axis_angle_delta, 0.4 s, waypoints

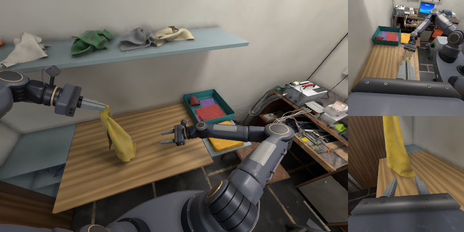R 452 -76 954, 25 92 -31, 96 -27 0, 50. L 467 145 1239, 1 -82 -57, -100 -1 0, 2. Base. Camera 49 -22 1571, 65 -19 -73, -28 -96 0

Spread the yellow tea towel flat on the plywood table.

right position: -0.4 0.3 0.8; rotation: 0.69 -0.10 0.72 0.7
left position: 0.4 -0.3 0.8; rotation: 0.45 0.09 0.89 7.3; gripper: 0.3
base: 0.0 0.0 0.0
